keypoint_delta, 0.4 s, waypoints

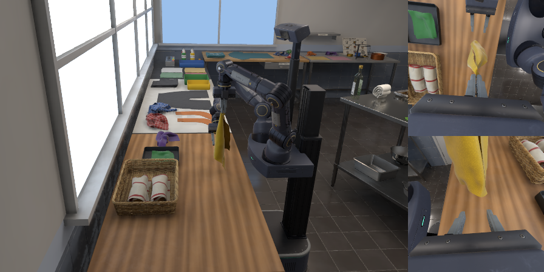R 103 803 1794, 6 67 -74, -100 0 -8, 50. L 112 552 1648, 1 100 0, 100 -1 7, 2. Base. Camera 905, 1 39 92, 100 -2 0

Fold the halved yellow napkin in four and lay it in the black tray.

L500500500505500500496500500
